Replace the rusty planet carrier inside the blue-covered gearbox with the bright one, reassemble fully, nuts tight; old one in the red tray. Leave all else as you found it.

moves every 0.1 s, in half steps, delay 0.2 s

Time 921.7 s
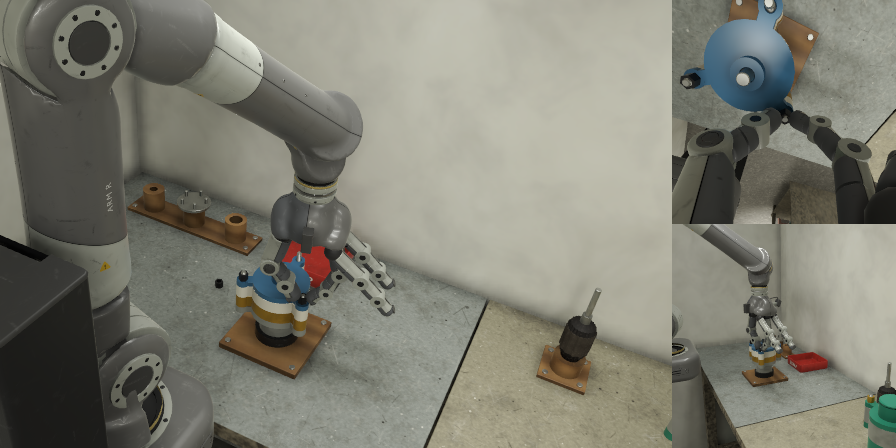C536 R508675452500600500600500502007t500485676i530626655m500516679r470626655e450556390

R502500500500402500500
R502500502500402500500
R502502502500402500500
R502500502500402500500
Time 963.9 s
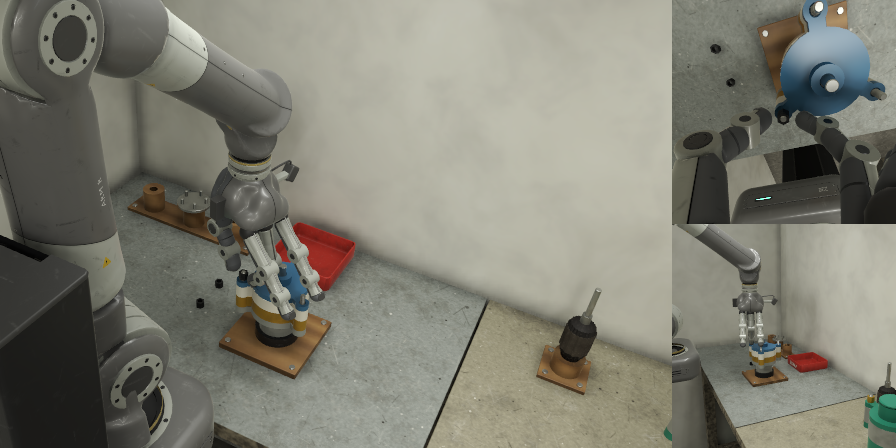C536 R485675462500600500568500426025t500475676i530625657m500523678r470625657e444556387

R500500500500596500500
R500500500500568500500
R500500500500528500500
hold
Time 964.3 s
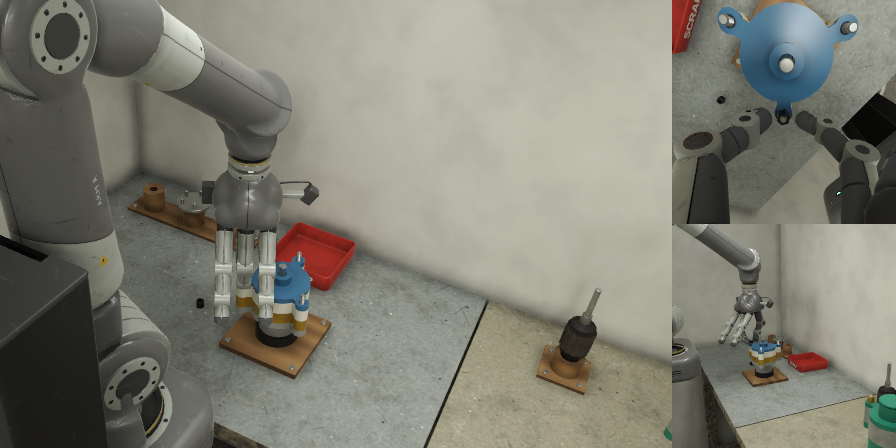C536 R485675462500600500500500400025t500475676i530625657m500523678r470625657e442556388

hold
Rt500511500i500501499m500490500r500501499
hold
Rt500509500
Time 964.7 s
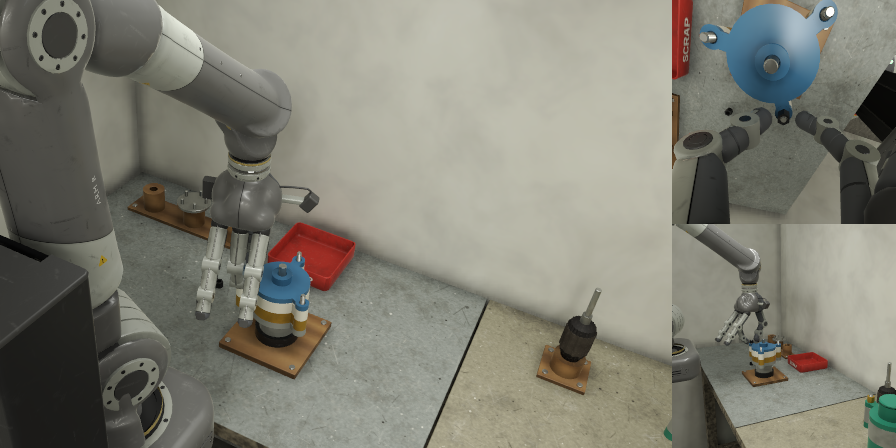C536 R485675462500600500488500401024t500475676i530625657m500523678r470625657e442556388

Rt500505500
Rt500506499m500495499
Rt500509498m500492498
Rt500511497m500489497
Rt500512496m500487496
Rt500513494m500485494
Rt500513493m500483492
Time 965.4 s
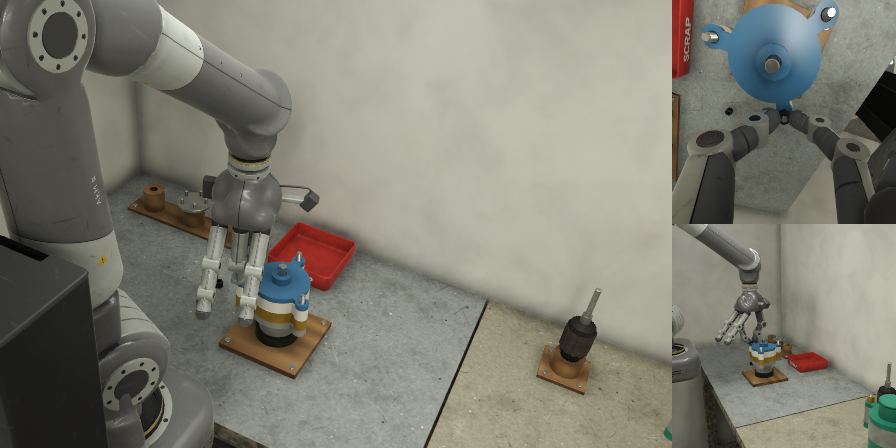C536 R485675463500600500488500401007t500484676i530626656m500515679r470626656e442556388

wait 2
R500500498500482500500t500501500m500497499
R500500500500460500500t500502500m500495499
R500500500500436500500t500504500m500494498
R500500500500418500500t500506498m500491496
R500500500500408500500t500509497m500489495
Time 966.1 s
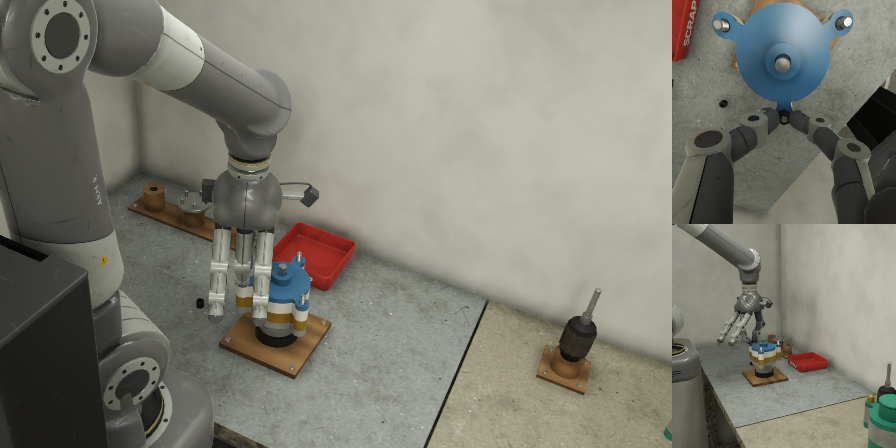C536 R485675462500600500509500400009t500483677i530626656m500515679r470626656e443556388

R500500500500404500500t500510496m500487494
R500500500500402500500
R500500500500402500500
R500500498500404500500
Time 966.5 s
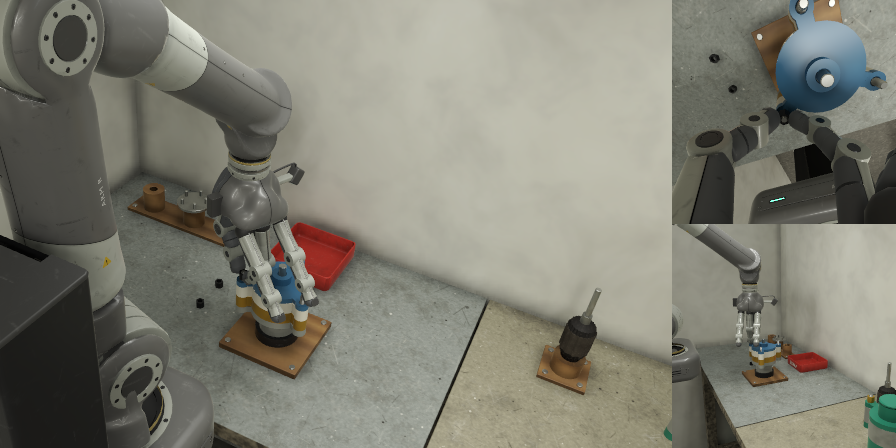C536 R485675463500600500572500431008t500484677i530626656m500515679r470626656e444556388

R500500498500404500500
R500500500500402500500
R502500500500402500500t500502499m500496499
R502500500500402500500t500504498m500494499
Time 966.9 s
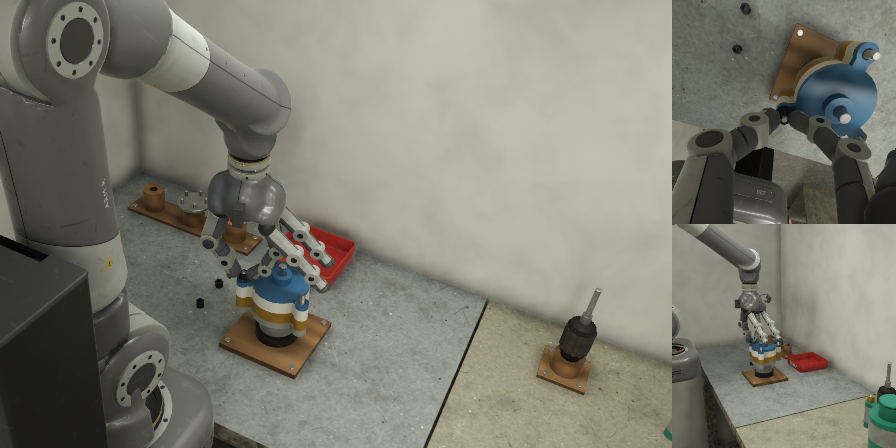C536 R485675462500600500600500498007t500484677i530626656m500515678r470626656e446556387

R500500500500404500500t500505497m500492498
R500500500500404500500t500507497m500489498
R500500500500402500500t500509496m500487496
R500500500500402500500t500511496m500485495
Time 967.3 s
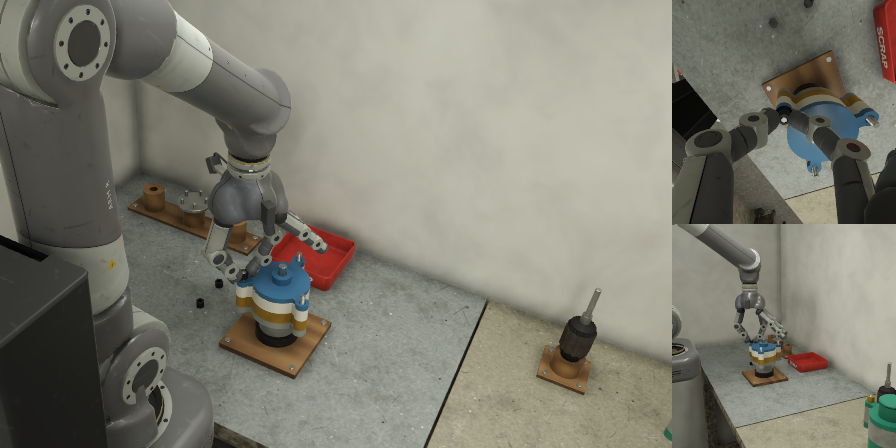C536 R485675462500600500574500567008t500483676i530626656m500515679r470626656e447556386

R500502500500404500500
R500502500500404500500
R500502500500402500500t500502500m500498498
R500502500500402500500t500504500m500496497
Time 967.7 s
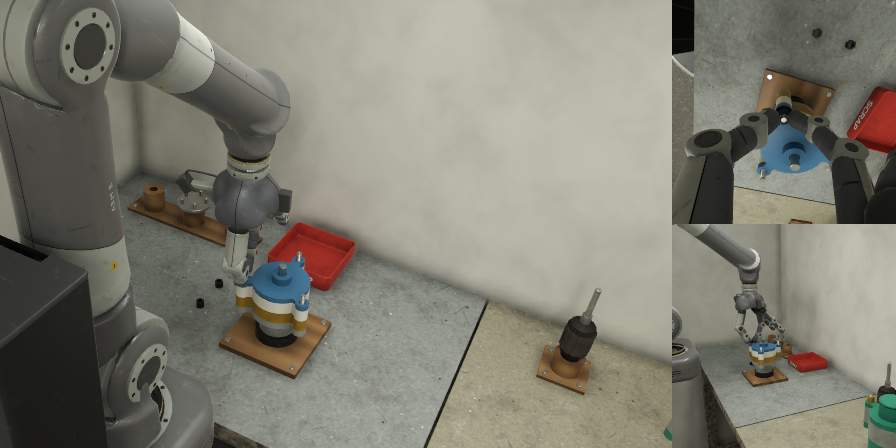C536 R485675462500600500509500600007t500483676i530626656m500514680r470626656e448556385

R500502500500402500500t500506499m500496496
R500500500498404500500t500509498m500493495
R500500500498404500500t500510497m500490495
R500502502500402502500t500511495m500487495
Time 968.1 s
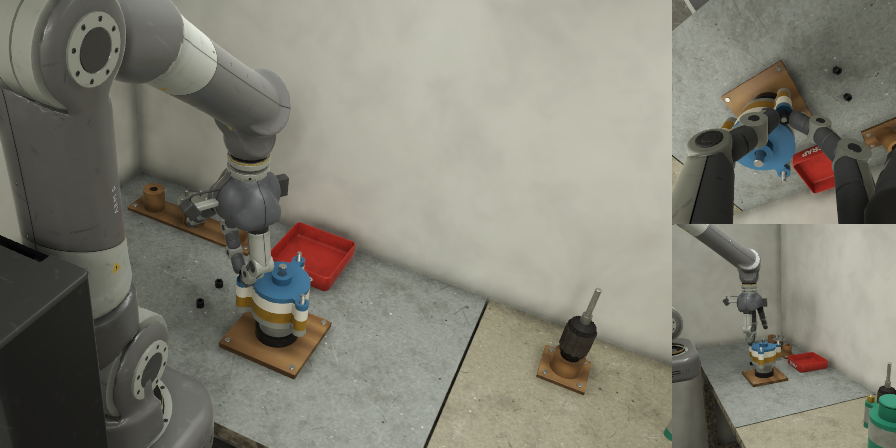C536 R485675462500600500438500579009t500483677i530626656m500516678r470626656e449556384

R500500502500402502500
R498500502500402500500
R498500502500404500500t500501499m500496500
R498500500500416500500m500493501
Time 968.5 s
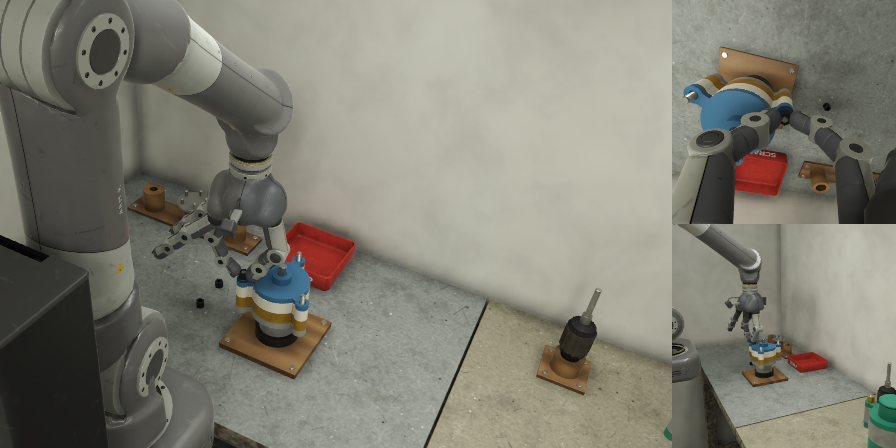C536 R485675462500600500401500516007t500485676i530626656m500516678r470626656e451556384

R498500500500434500500t500503499m500490501
R500500500500460500500t500505498m500489500
R500502500t500508497m500486497
Rt500510496m500486493
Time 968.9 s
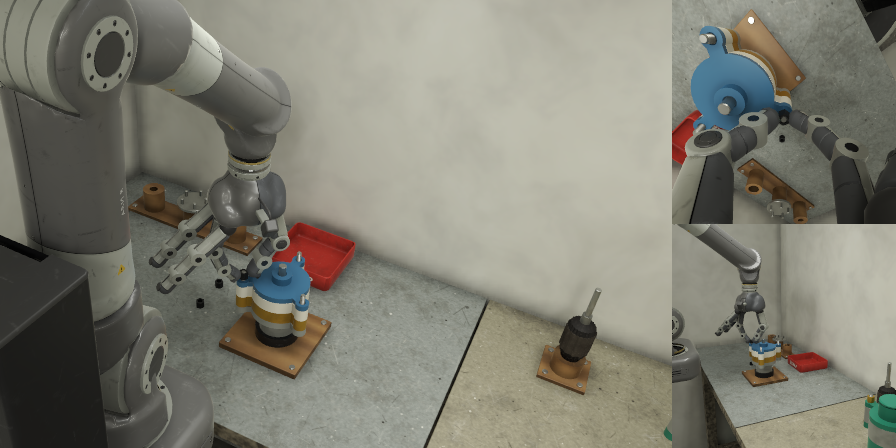C536 R485675462500600500409500459008t500483677i530626656m500515681r470626656e452556384

hold
Rt500502499m500499497
Rt500501500m500499500
R500500500500502500500t500499500m500500501
R500500500500534500500t500498500m500500501
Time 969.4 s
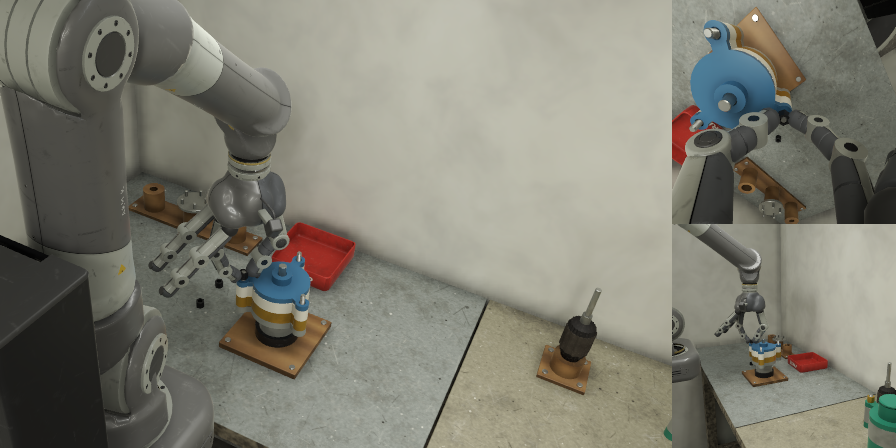C536 R485675462500600500410500456008t500483676i530626656m500515680r470626656e452556384

R500500500500574500500t500497500m500502501
R500500500500594500500t500496500m500503500
R500500500500598500500t500490499m500511498
R500500500500598500500i500499501m500509497r500499501
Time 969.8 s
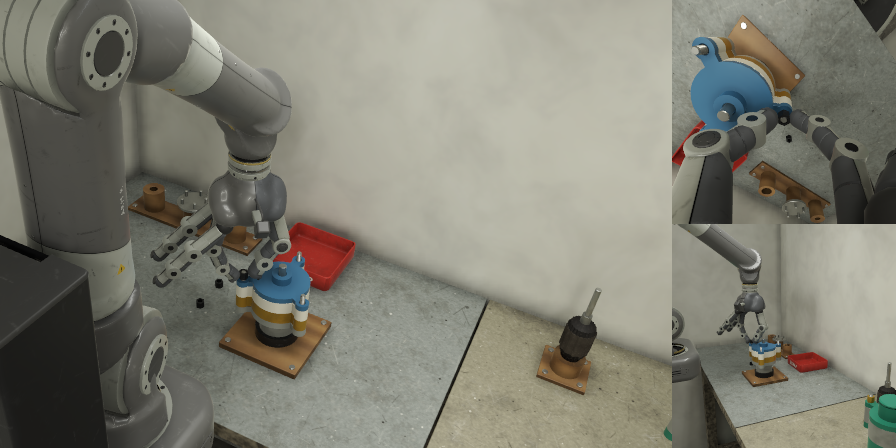C536 R485675462500600500401500483012t500481677i530626656m500516681r470626656e452556384

R500500500500598500500t500496499m500505497
R500500500500596500500t500501500m500500499
R500500500500596500500
R500500500500596500500m500498500
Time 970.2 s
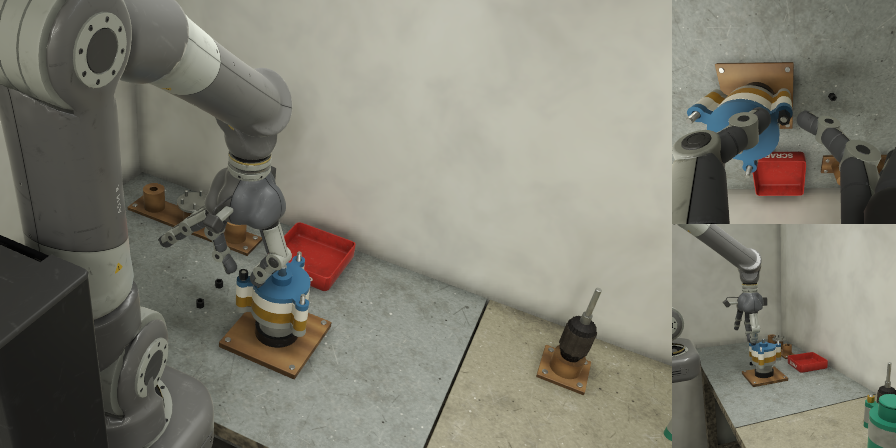C536 R485675462500600500417500555029t500473676i530625656m500525679r470625656e450556385

R500500500500596500500
R500500500500596500500
R500500500500596500500
R500500500500596500500
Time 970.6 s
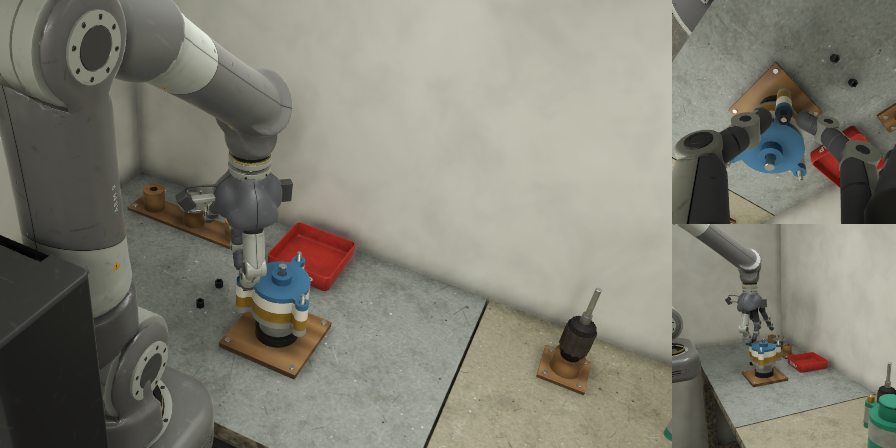C536 R485675462500600500476500597025t500475676i530625657m500523678r470625657e449556385

R500500500500596500500
R500500500500596500500
R500500500500598500500
R500500500500598500500e487500506
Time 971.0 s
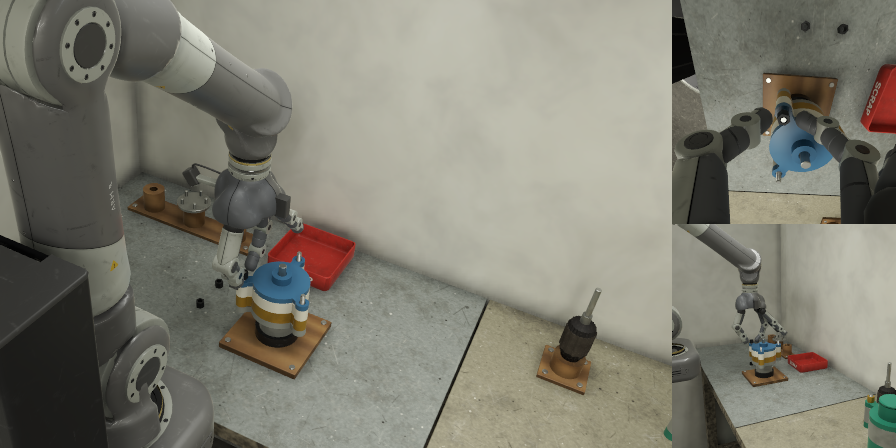C536 R485675463500600500548500588024t500475676i530625657m500523678r470625657e448556386

R500500500500596500500
R500500500500596500500
R500500500500596500500
R500500500500596500500
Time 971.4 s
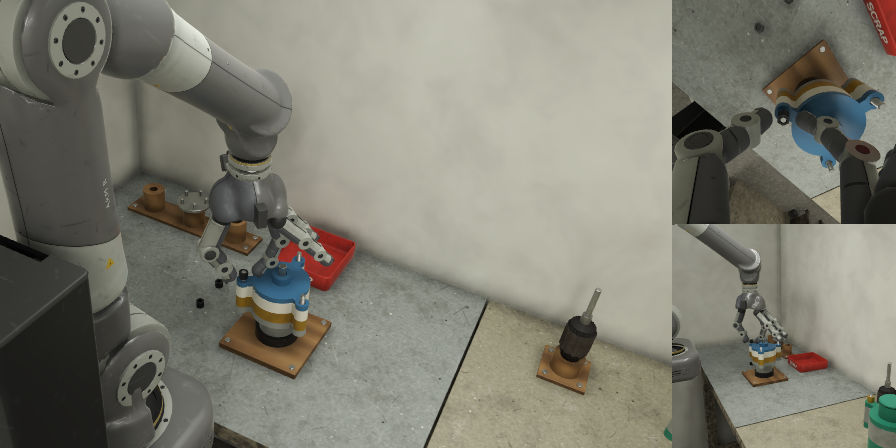C536 R485675462500600500595500532024t500475676i530625657m500523678r470625657e446556387

R498500500500596500500
R500500500500596500500
R500500500500596500500
R500500500500596500500
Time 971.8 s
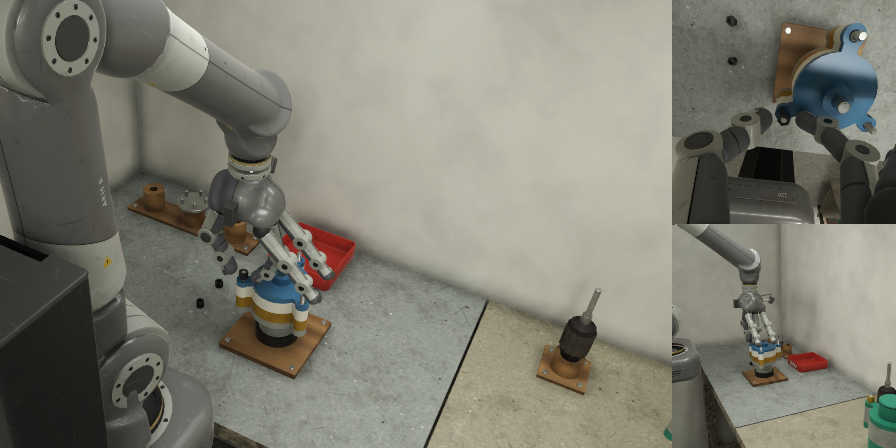C536 R485675462500600500591500459024t500475676i530625657m500523678r470625657e444556387

R500500500500596500500
R500500500500598500500
R500500500498600500500
R500498500498576500500
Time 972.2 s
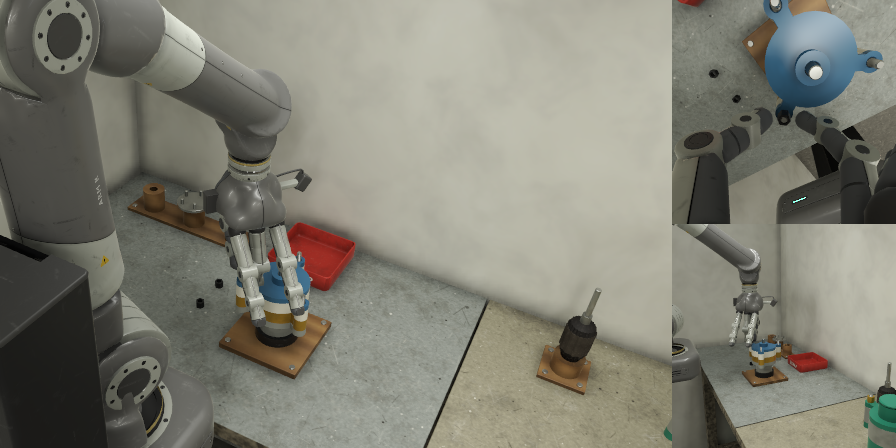C536 R485675462500600500540500408024t500475676i530625657m500523678r470625657e443556388

R500500500500534500500
hold
R500500500500500500500
hold
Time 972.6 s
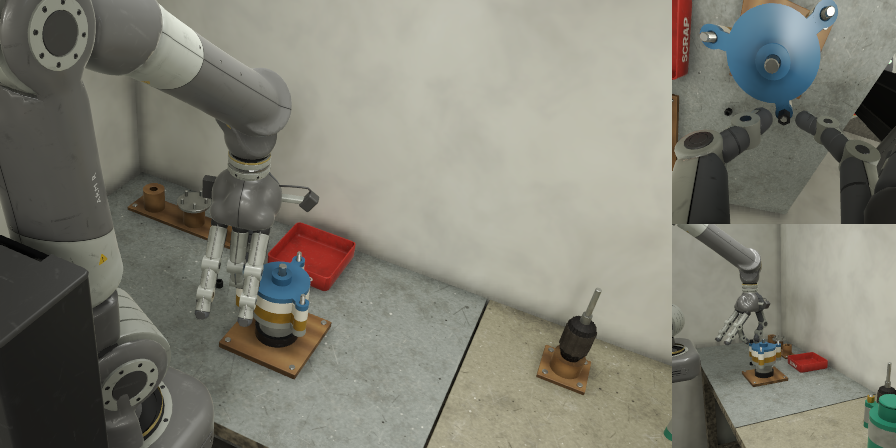C536 R485675462500600500487500401024t500475676i530625657m500523678r470625657e442556389

hold
Rt500508500i500501499m500492500r500501499
hold
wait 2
Rt500502500m500498500
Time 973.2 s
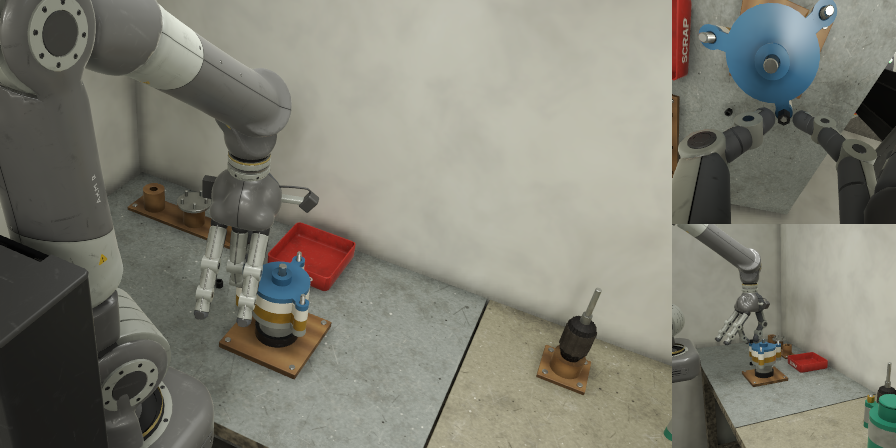C536 R485675462500600500487500401015t500480676i530626656m500518679r470626656e442556389

Rt500503499m500496499
Rt500504499m500495499
Rt500505498m500494498
Rt500506498m500493497
hold
Rt500507497m500492496
hold
R500500500500496500500
R500498498500480500500
R500498498500460500500
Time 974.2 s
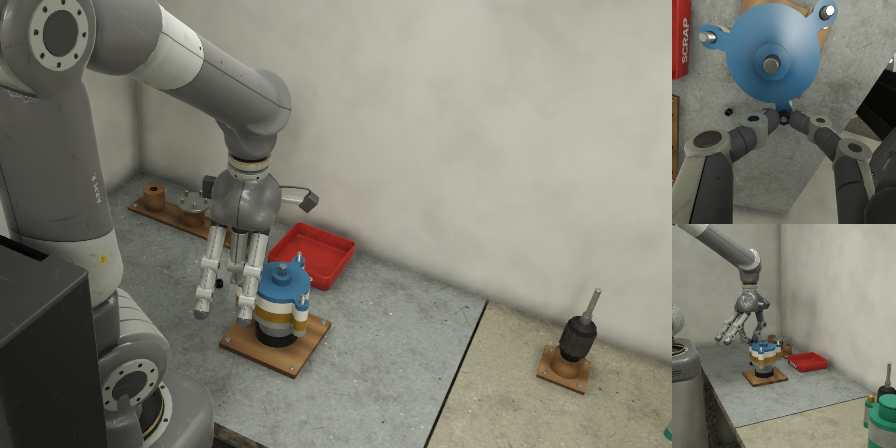C536 R485675462500600500487500401008t500483676i530626656m500515678r470626656e442556389

R500498498500438500500t500500501m500499500
R500498498500420500500
R500498500502408500500m500498501
R500500500502404500500t500502499m500497500
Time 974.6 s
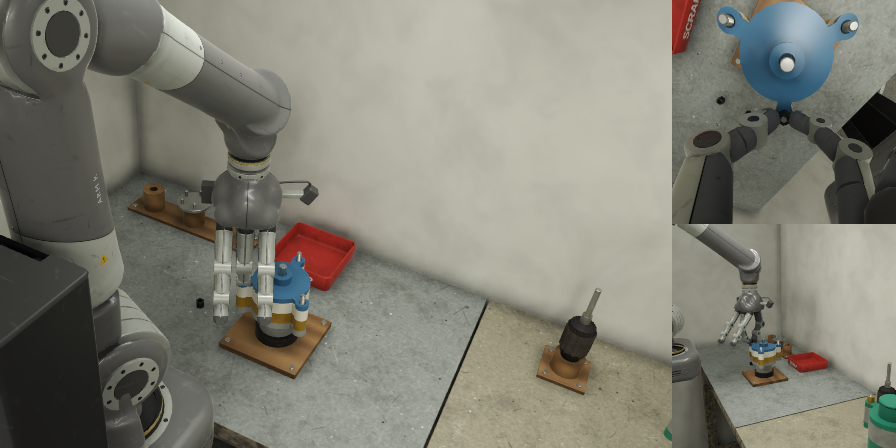C536 R485675462500600500516500401009t500483676i530626656m500515678r470626656e443556389

R500500500500402500500t500503498m500495500
R500500500498402500500t500504496m500494498
R500500500500402500500
R500500500500402500500
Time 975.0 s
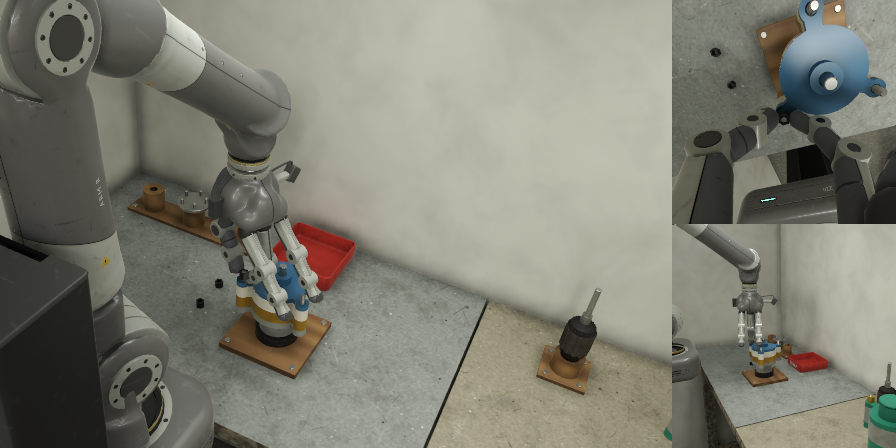C536 R485675462500600500578500437010t500482677i530626656m500516679r470626656e444556387

R500500500500402500500
R500500500500404502500
R500500500500404502500t500501502m500499499
R500500500500402500500t500502503m500499498
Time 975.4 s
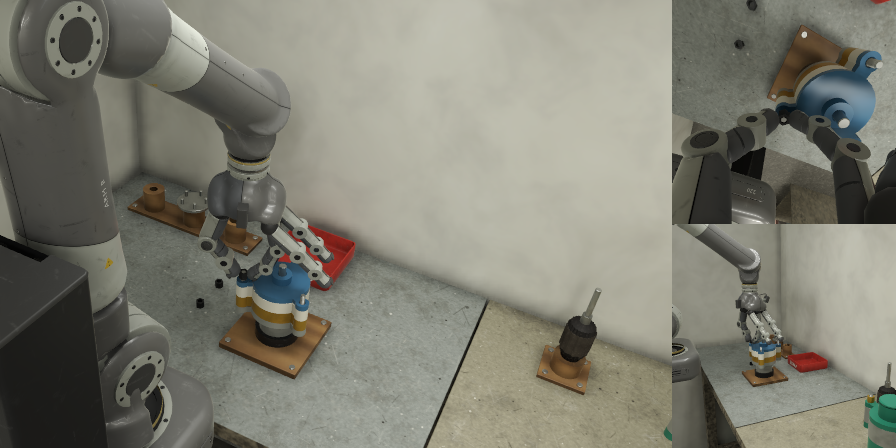C536 R485675462500600500600500508009t500482675i530626656m500515679r470626656e446556387

R500500500500402500500t500503504m500498497
R500500500500402500500t500504503m500497497
R500500500500404500500t500505500m500495497
R500500500500404500500t500506497m500494498
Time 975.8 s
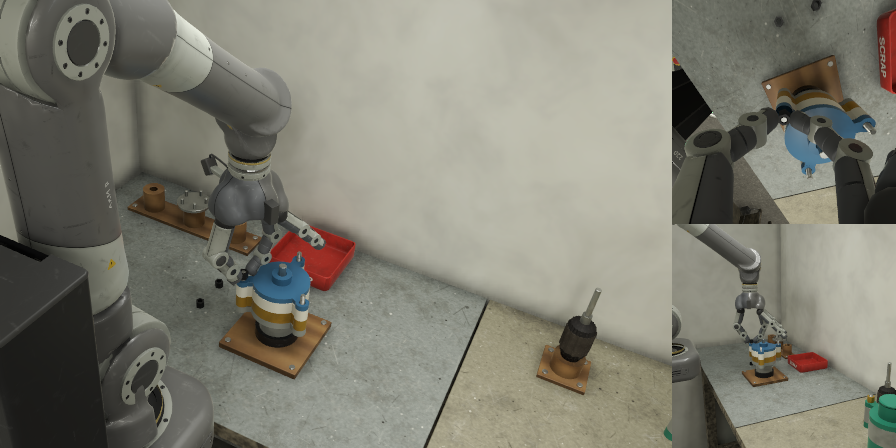C536 R485675462500600500568500574010t500482677i530626656m500516678r470626656e447556386

R502500500500402500500
R502500500500402500500
R500500502500404500500
R500500502500402500500
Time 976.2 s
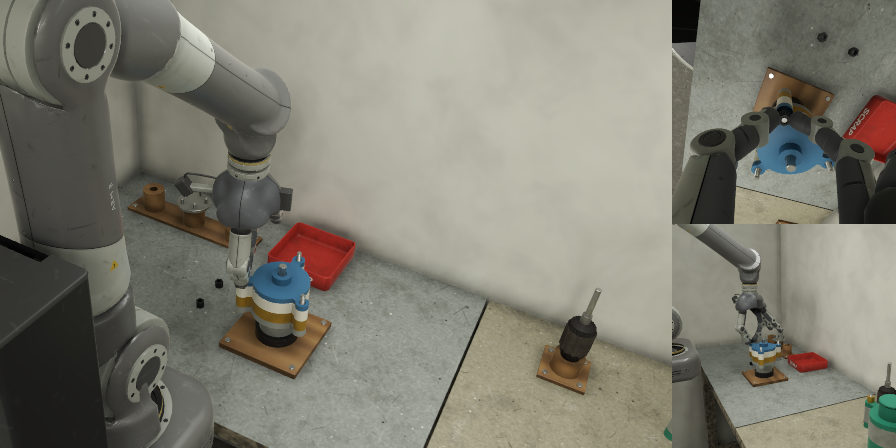C536 R485675462500600500499500600009t500483678i530626656m500516677r470626656e448556386

R500500500500402500500t500500497m500498501
R500500500500402500500t500500496m500497502
R502500502500402500500t500500494m500496502
R507498507502402500500t500502494m500495501
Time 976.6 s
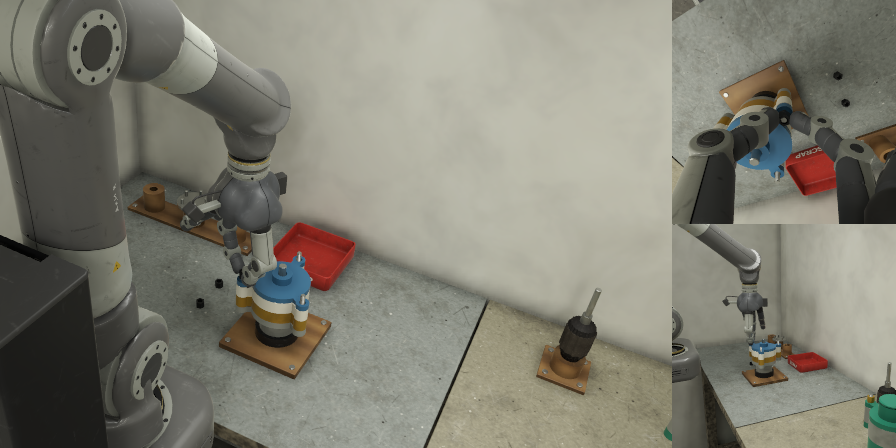C536 R484675462500600499425500566010t500482677i530626656m500516678r470626656e450556385

R505500507500402500500t500503497
R500500500500404500500t500504500m500494497
R500500500500416500500t500505504m500496496
R500498500500432500500t500507505m500499497
